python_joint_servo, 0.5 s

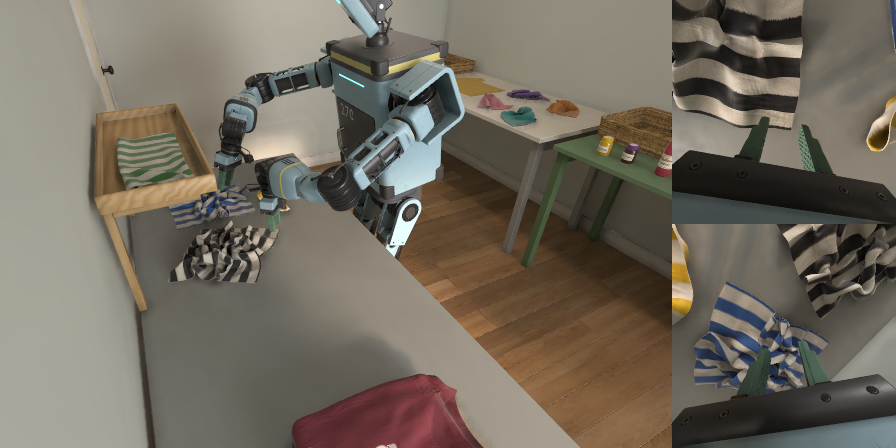R joints 82 36 -90 96 60 -74 -72, 519 -168 927, 31 1 -95, 66 72 22, 39. L joints 68 14 -88 86 61 -83 36, 400 15 833, -1 -1 -100, -62 -79 1, 40. Torso joints 515. Base. Camera 715 1145 1611, -36 -75 -56, -90 44 0
right.servo_j([1.424, 0.620, -1.563, 1.672, 1.040, -1.286, -1.250])
right.gripper.move(0.039)
left.servo_j([1.185, 0.237, -1.532, 1.509, 1.071, -1.450, 0.625])
left.gripper.move(0.040)
torso.move(0.515)
base.move(0.000, 0.000, 0.000)

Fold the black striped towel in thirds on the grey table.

left.servo_j([1.148, 0.221, -1.537, 1.463, 1.035, -1.422, 0.680])
